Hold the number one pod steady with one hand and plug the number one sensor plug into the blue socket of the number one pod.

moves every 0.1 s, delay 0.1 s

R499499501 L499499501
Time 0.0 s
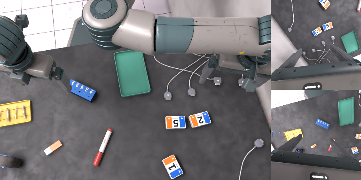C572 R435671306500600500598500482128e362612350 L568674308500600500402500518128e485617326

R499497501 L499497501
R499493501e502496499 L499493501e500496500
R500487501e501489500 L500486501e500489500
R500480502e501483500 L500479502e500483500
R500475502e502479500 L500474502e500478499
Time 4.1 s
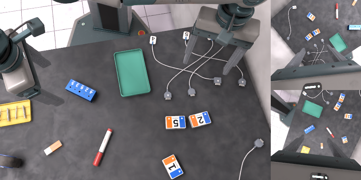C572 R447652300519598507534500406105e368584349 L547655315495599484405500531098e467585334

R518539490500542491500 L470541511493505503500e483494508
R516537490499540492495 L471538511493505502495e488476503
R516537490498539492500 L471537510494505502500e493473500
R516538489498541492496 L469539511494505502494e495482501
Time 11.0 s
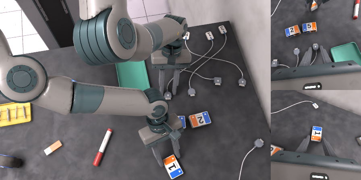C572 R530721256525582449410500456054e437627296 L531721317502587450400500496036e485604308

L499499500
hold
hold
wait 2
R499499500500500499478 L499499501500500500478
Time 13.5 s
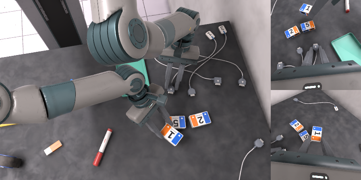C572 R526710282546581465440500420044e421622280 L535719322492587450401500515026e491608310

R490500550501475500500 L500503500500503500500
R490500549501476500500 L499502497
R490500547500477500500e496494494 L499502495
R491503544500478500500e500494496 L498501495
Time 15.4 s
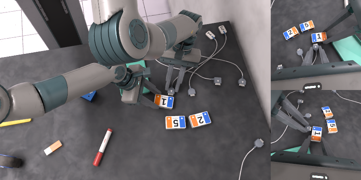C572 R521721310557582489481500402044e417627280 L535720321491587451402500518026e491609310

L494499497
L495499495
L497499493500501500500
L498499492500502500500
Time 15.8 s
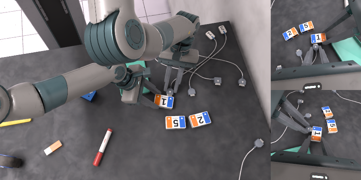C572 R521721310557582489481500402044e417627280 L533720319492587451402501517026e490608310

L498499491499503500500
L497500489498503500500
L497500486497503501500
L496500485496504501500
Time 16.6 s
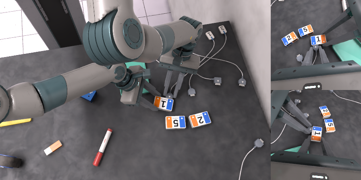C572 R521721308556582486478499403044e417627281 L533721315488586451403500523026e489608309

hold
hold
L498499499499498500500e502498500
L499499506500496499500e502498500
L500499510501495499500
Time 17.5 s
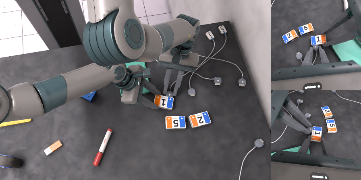C572 R521721310557582489481500402044e417627280 L533721317491587451402501519026e489607309

hold
hold
L500499501500500500510
R499500500500500500510 L499499500
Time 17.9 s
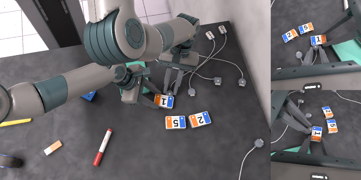C572 R521721310557582490482500402044e417627281 L533721318491587451402500519028e490607309

hold
L499497500
L499490502
R499498500 L500480504500500500507
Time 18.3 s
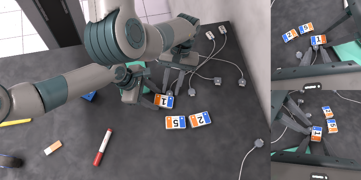C572 R521721310557582490482500402054e417627281 L533720318491587451402500519036e490607309

R498490501e502492495 L501470508
R495481501500500500507e500486490 L502464513500500500509
R490471502e495482485 L502460518
R484465504500500500509e490481483 L502459520500500500504
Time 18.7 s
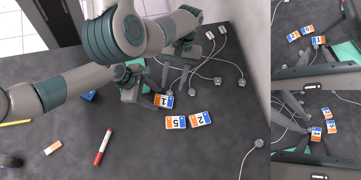C572 R520718310557582490481500402061e417625279 L534711320491587451402500519052e489603308

R480461504e487478481 L502464518
R477461505500500500504e486478481 L501472514
R479466504 L500483509
R483474504
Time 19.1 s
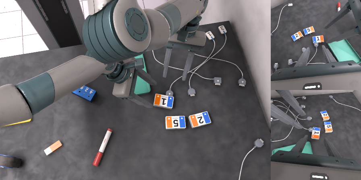C572 R514706311557582490481500402074e414619274 L535700326491587451402501519056e491597306

R489484503
hold
hold
hold
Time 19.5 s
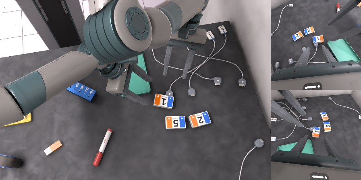C572 R511701312557582490481500402074e411615270 L535699326491587451402500519056e492597306

hold
hold
hold
hold
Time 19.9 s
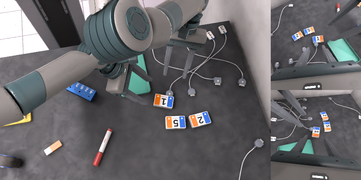C572 R511701312557582490481500402074e411615270 L535699326491587451402500519056e492597306

hold
hold
hold
hold
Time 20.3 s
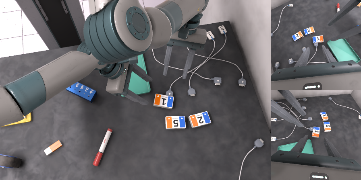C572 R511701312557582490481500402074e411615270 L535699326491587451402500519056e492597306

done
